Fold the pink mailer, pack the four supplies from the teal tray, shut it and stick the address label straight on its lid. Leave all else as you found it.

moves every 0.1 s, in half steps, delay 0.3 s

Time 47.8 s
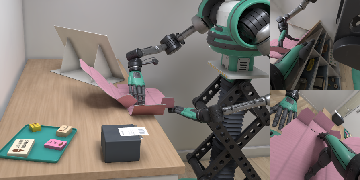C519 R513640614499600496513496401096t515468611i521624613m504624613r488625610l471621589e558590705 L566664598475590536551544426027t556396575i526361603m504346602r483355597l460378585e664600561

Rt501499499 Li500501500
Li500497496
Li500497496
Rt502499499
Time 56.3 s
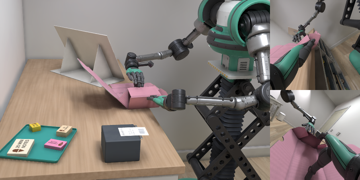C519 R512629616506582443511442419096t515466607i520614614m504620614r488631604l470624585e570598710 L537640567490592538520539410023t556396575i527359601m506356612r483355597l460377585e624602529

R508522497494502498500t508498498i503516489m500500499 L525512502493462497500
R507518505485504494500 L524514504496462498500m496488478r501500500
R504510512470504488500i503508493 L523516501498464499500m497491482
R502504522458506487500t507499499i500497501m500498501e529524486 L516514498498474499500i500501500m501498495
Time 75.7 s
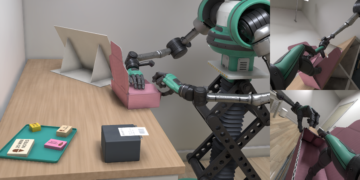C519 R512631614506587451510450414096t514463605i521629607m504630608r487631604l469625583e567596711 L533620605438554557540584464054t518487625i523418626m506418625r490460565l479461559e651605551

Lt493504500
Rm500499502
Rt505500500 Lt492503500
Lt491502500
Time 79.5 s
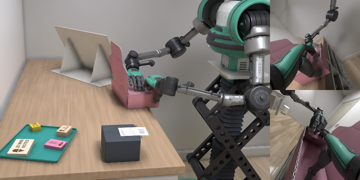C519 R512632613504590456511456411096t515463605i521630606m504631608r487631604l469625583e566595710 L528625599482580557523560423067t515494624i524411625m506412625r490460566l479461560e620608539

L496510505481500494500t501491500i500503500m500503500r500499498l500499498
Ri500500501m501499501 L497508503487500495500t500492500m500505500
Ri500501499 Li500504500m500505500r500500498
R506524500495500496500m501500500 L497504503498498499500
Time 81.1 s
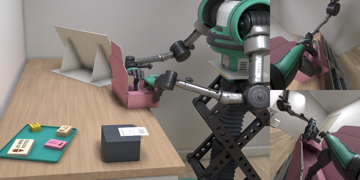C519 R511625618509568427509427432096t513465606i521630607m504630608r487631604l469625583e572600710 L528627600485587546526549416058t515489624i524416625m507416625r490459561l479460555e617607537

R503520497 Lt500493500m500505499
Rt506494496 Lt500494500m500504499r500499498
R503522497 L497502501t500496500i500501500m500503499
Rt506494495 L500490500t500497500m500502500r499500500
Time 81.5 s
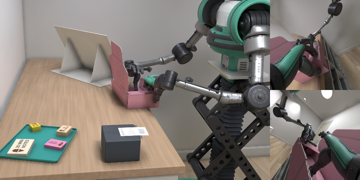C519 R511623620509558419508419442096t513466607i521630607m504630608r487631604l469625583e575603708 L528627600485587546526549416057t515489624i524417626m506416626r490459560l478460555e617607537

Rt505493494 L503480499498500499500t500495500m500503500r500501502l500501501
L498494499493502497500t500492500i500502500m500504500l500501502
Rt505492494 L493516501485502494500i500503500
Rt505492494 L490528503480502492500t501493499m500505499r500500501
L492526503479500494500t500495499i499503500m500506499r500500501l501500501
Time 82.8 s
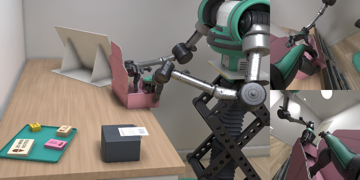C519 R511623620509558419508418443096t513465606i521630607m504630608r487631604l469625583e575603707 L528630599493597524527525407041t515480624i523423626m507424625r490459562l479460557e610604533

L496506494484500496500i500503500m500503500
L497506492486500497500t500498500i500504500m500504500
Rt507492494 L497506492487500495500t500497499
L497506492487498495500
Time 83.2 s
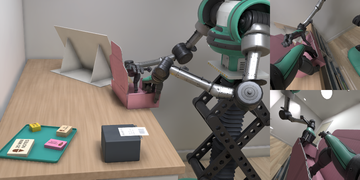C519 R511623620509558419508418443096t513465606i521630607m504630608r487631604l469625583e575603707 L528631598496599513528514405034t515475624i524425625m506426625r490459562l479460557e607603533

L497506492487498495500m500504499
L497504492487498495500
hold
L496504494496500498500
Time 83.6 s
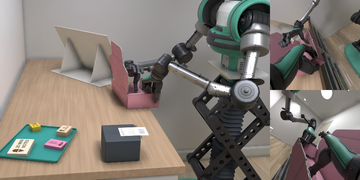C519 R511623620509558419508418443096t513465606i521630607m504630608r487631604l469625583e575603707 L528631597498600504528504404030t516472623i524426625m507426625r490459562l479460557e604602532

Rt507492494
hold
R496502498500500500500 L496502498
hold
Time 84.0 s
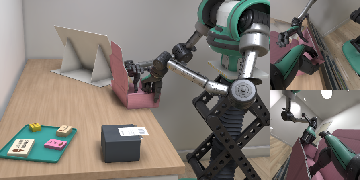C519 R511623620509558419508418443096t513465606i521630607m504630608r487631604l469625583e575603707 L529631597500600498528498404030t516471623i524426625m507426625r490459562l479460557e602601532

hold
Lt500498500i500503500m499504500
Rt499495496
R504506500t498495496
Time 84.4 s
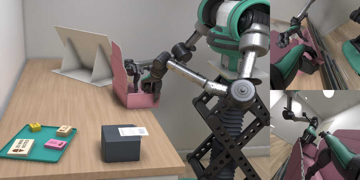C519 R511623620509560420509420441096t519462605i521630607m504630608r487631604l469625583e575603708 L528631597500600498528498404029t515472623i524428625m507428625r490459562l479460557e602601532

R506514500492502494500t498495496 L500502496494500498500t501496500m500504499
R508522501488502493500t497495496 L500504494489500495500t501494499i499503499m500505499
R507524499 L500502496486500497500i499504499m500506499
Rt499495496 L497502497486500497500t500498500
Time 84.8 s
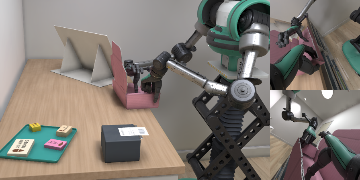C519 R511623620509558419508419442096t518462605i521630607m504630608r487631604l469625583e575603707 L528631597500600498528498404028t515472623i524429625m506429625r490459562l479460557e602601532

Rt501495496 L497500497487500495500
L497500497489500495500i500503500
Lm500504499
hold
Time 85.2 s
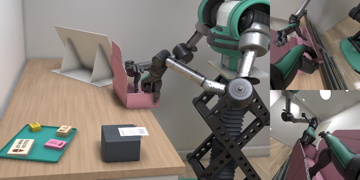C519 R512623621509557418507418444096t513463605i521630607m504630608r487631604l469625583e576603707 L529631596502599490528490405023t515469623i523430625m506430625r490459562l479460557e599601533

hold
Rt502495496
hold
hold
Rt503495496
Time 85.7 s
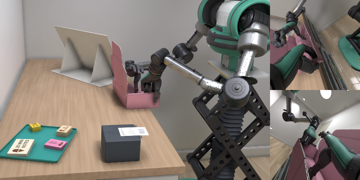C519 R512623620509557419507418443096t514463605i521630607m504630608r487631604l469625583e576603708 L529631596504599486528485405023t515468623i523430625m506429626r490459562l479460557e597600534

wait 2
L498500495502500501500
Rt503495496 L499500493514500503500
L499500493526500506500
Rt504494496 L501500492531500508500
L501500492533500509500t500498499i500505499m500506498
L499502491533500509500
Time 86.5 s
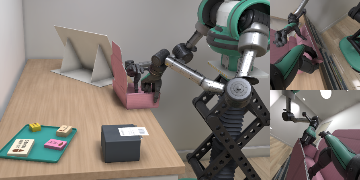C519 R512623621509557418507418443096t514463605i521630607m504630608r487631604l469625583e576603708 L529631596503599489528489405023t515468623i523430625m506429626r490459562l479460557e598601533

L499502491533500509500
L499502491533500509500t501497500m500505499
L499504491533500509500t501496499
L499504493533500509500t501495499i499504499m500506498
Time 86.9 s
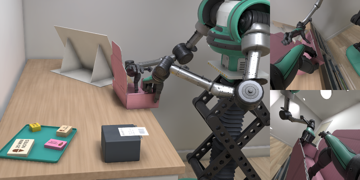C519 R512623620509557419507418443096t514463605i521630607m504630608r487631604l469625583e576603708 L529631595496599513528514405021t515468623i524432625m506431625r490459562l479460557e607601531

L499504493533500509500t501494499i499506499m500507498r500500499
Rt503495496 L499502493533500509500t501493499l500500499
L498502495529498508500t501492498i500506499m499508498
L497500497519498506500t501491497i500507498m499508497
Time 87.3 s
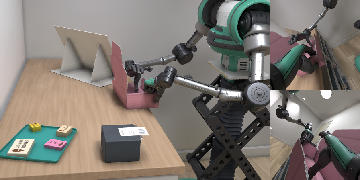C519 R512623620509557419507418443096t514463605i521630607m504630608r487631604l469625583e576603708 L529631595489593535526536410019t515466623i523432625m507432626r490459563l479460557e615603531

Lt501489497i499508498m499509497r500500499
Lt502489496m500509496
Lt502488496i499507498m500509496l500500499
Lt502487495i499507498
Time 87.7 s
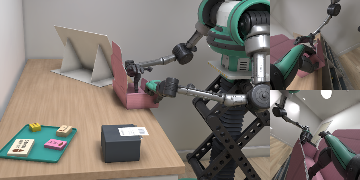C519 R512623620509558419507418443096t514463605i521630607m504630608r487631604l469625583e576603708 L529631594485586549524552418014t515464622i524435625m506435626r490459562l479460556e620605534

Lt502486495r500500499
L495500502501500498500
L496498505489500495500t502484495i499508498m499509496l501499499
L495498507473500491500t502483494m499510496
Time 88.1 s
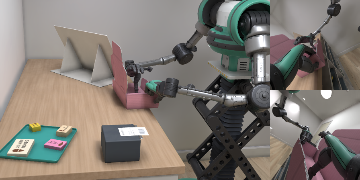C519 R512623620509558419507418443096t514463605i521630607m504630608r487631604l469625583e576603708 L529631594485586549524551418012t515464622i523437625m507436625r490459561l478460555e620605535

L493498508463502489500t502481493i499509497m499511495r500499499
L492498510462500487500t503479492i499509497m500511496
L492500510462500487500t503478491i499509497m500511496
L491500507461500489500t503476490i499509497l500500499
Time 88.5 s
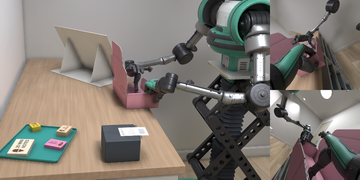C519 R512623620509558419507418443096t514463605i521630607m504630608r487631604l469625583e576603708 L529631594488591539526541412010t515463622i523439625m506438625r490459560l479459554e618604533

L491502507461500489500t503473488r499500499
L491502507460498488500t503471487i499509497m499510496
L491502505460498488500
L491504505461500489500t503469485i498509497m499511496
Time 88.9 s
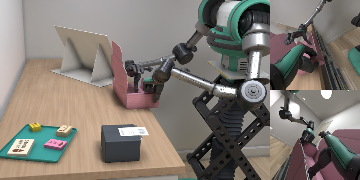C519 R512623620509557419507418443096t514463605i521630607m504630608r487631604l469625583e576603708 L529630595496599514527515405008t516464623i523441624m507440624r490458559l479459553e609601529

L491504501481500494500t504467484i498509497r500499499
Rt504495496 L493504495508500501500t504466482
L497502492526498506500t504464481l500499499
L497502492531498508500
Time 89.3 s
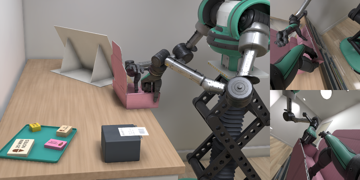C519 R512623620509557419507418443096t514463605i521630607m504630608r487631604l469625583e576603708 L528630596503599490527489404008t515465624i523443623m507442623r490458559l478459553e598599531

L498504495531500508500t505463480i498511496m499512495r500500499
L498504495531500508500
L497504497531500508500t505463479i498513495m498514493e543512505
L497504497531498508500
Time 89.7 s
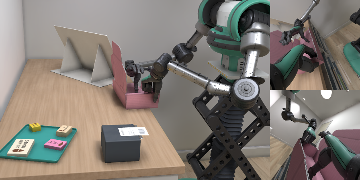C519 R512623620509557419507418443096t514463605i521630607m504630608r487631604l469625583e576603708 L528630595499600507528507404008t515464623i523442624m507441624r490458558l478458552e603600530

L496502498533498509500t505462478i498515494m498516492r500499499l500500499
Rt504495496 L496502498533500509500
L496502500533500509500
L494502500533498509500t506464479i498517493m501518490r500500499
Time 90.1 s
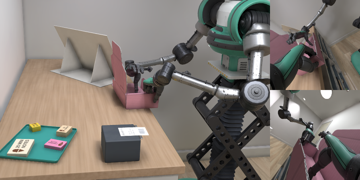C519 R512623620509558419507418443096t514463605i521630607m504630608r487631604l469625583e576603708 L529630594493596528527529408007t515462623i523440624m505440625r490458557l478458552e611601530

Rt505495496 L493500501525498508500
hold
hold
L494498508
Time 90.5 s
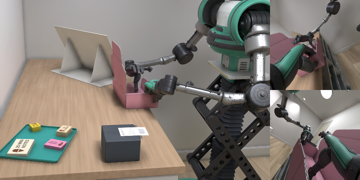C519 R512623620509558419507418443096t514463605i521630607m504630608r487631604l469625583e576603708 L529631594487587547525549416007t514461622i524439625m504439626r490457556l478458551e618604532

hold
L494498508498500499500
Rt505495497 L495498513484500496500
L494496515471502490500
L493496517465502490500
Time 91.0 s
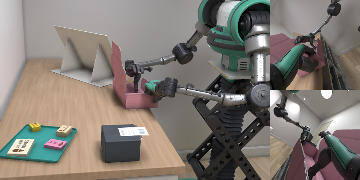C519 R512623620509558419507418443096t514463605i521630607m504630608r487631604l469625583e576603708 L529631594486586548525550417007t515461622i525439625m505438626r490457556l478458551e619604533

L491498516463500489500
L494500515463500489500
L494500515461500489500
Rt504495496 L492502514461500489500
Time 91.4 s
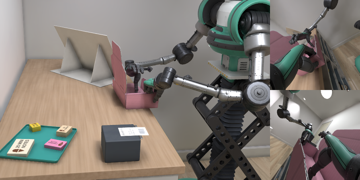C519 R512623620509558419507418443096t514463605i521630607m504630608r487631604l469625583e576603708 L528630594491595530526532409007t515462622i525441625m505440625r490457556l478458551e614602530

L493502512461498489500i497514494m501515492
L493502512461498489500
Rt504496497 L494502510471500490500t506461477i497512495m500513494
L496502505496500498500
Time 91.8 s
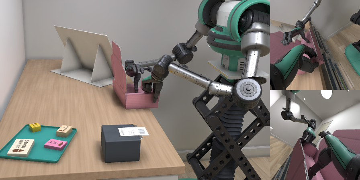C519 R512623620509558419507418443096t514463605i521630607m504630608r487631604l469625583e576603708 L528630595499600505528505404006t515464623i524443624m505442623r490457556l478458551e604599529

L500502500519500506500
L499500497529500510500t505459476m498512496
Rt503496497 L498502499531500508500
L498502499531500508500
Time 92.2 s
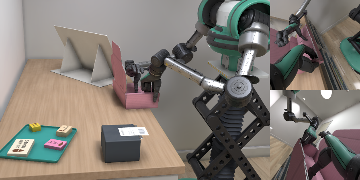C519 R511623620509558419507418443096t514463605i521630607m504630608r487631604l469625583e576603708 L528630596502600494528493404007t515465624i523444623m507443623r490457556l478458551e597599531

L497502501533500509500
L497502501533500509500t507460476m500514493
L497502503533500509500t506461478
Rt504496497 L497502503533500509500
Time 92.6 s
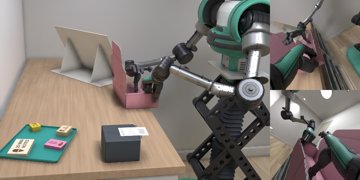C519 R512623620509558419507418443096t514463605i521630607m504630608r487631604l469625583e576603708 L528630595496599515528516405007t514464623i523443624m505442624r490457556l478458551e606599528

L497502503535500510500
L496502505535500510500
L495502507529500508500i497515494m500516491
L494500508517500505500
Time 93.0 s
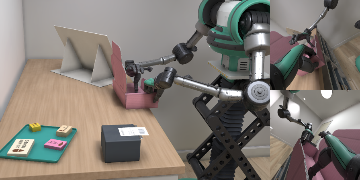C519 R512623620509558419507418443096t514463605i521630607m504630608r487631604l469625583e576603708 L529630595489593536526537411007t514463623i524441624m505441625r490457556l478458551e614601529

hold
Lt506464480i498517493m499518490
L494498510504500500500
hold
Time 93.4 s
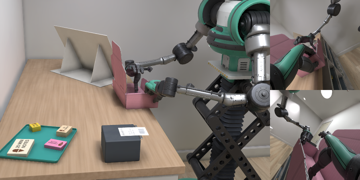C519 R512623620509558419507419442096t514463605i521630607m504630608r487631604l469625583e576603708 L529631594485586549524551417007t515462622i523440625m506440626r490457556l478458551e618603532

hold
L492498514490500498500
L493496517475500492500
Rt505496497 L493496517467500491500
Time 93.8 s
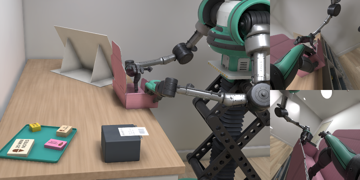C519 R512623621509558419507419442096t514463605i521630607m504630608r487631604l469625583e576603708 L529631594486586549524551418007t514462622i524440625m503440626r490457556l478458551e618603532

L491498516467500491500
L492498514467500491500
L492498514466498488500
L492500514463498489500
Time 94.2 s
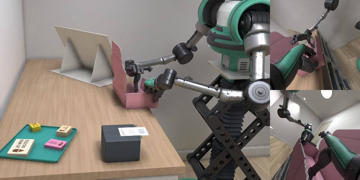C519 R511623621509558419507419442096t514463605i521630607m504630608r487631604l469625583e576603708 L529630595490594533526535410006t514463623i524442625m503441625r490457556l478458551e615601529

L491500511465500490500
L493500508479500494500t507460477i497512495m502514493
hold
L495500502498498499500t507458475
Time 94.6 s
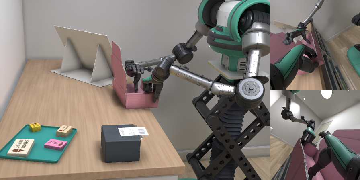C519 R511623621509558419507418443096t514463605i521630607m504630608r487631604l469625583e576603708 L528630596497599510528510405006t514465623i524444624m503443624r490457556l478458551e606599527

hold
Lm501512494
L495500502494500500500
L495502502484500496500
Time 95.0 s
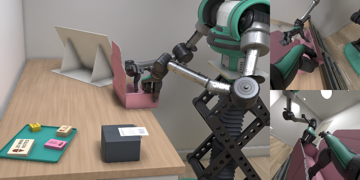C519 R511623621509558419507418443096t514463605i521630607m504630608r487631604l469625583e576603708 L528630596499600504529504404006t514465623i523444624m505443624r490457556l478458551e602598528

L494502504475500492500
L495504502471500490500
Rt506496497 L496504500483500495500m499511495
L497504497506500502500
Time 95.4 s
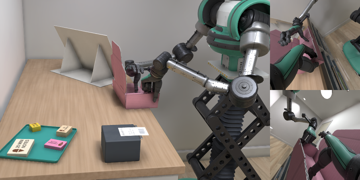C519 R511623621509558419507418443096t514463605i521630607m504630608r487631604l469625583e576603708 L528630596500600498528498404006t515464623i523443624m507442624r490457556l478458551e601598528

L499504493523498507500
L499504493529500508500
L499504493531500508500
L498504495531500508500e545510495
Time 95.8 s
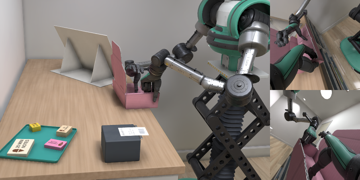C519 R511623621509558419507418443096t514463605i521630607m504630608r487631604l469625583e576603708 L528630596501600494528493404006t515464623i523443624m507442623r490457556l478458551e597597529

L500504496531500508500
L499504497531500508500t506461476i497515494m499514494
Rt505496498 L498504499533500509500
L498504499533500509500
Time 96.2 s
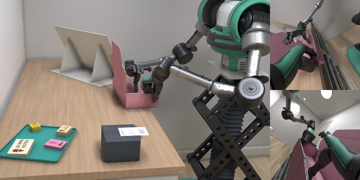C519 R511623621509558419507418443096t514463605i521630607m504630608r487631604l469625583e576603708 L528630595495599515528516405006t515462623i523442624m507441624r490457556l478458551e606598527

Rt504497497 L498504499533500509500
Rt505497497 L497502501533500509500t506463478i498517493m497516492
Rt502497497 L497502503527500509500
Rt500497498 L496500505t506465479i498518492m498518491
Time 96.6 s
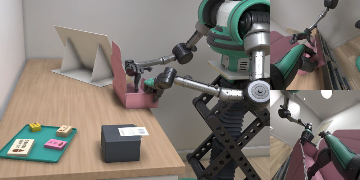C519 R511623621509558419507419442096t515462606i521630607m504630608r487631604l469625583e576603708 L528631594489593536526537411006t515461622i522440625m508439626r490457556l478458551e614600527

hold
Rt500497497 L495498507504500500500
L495498507504500500500
Rt499498497
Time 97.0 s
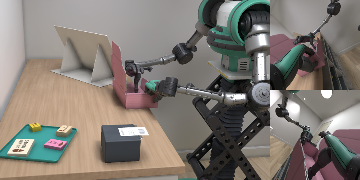C519 R512623621509558419507419442096t514462606i521630607m504630608r487631604l469625583e576603708 L528631594485587548525550417006t515460622i522439625m508439626r490457556l478458551e618602530

Rt500498497 L497498507500500500500
Rt500497497 L495498511489502495500
L495496513478502491500
L495496513470502490500
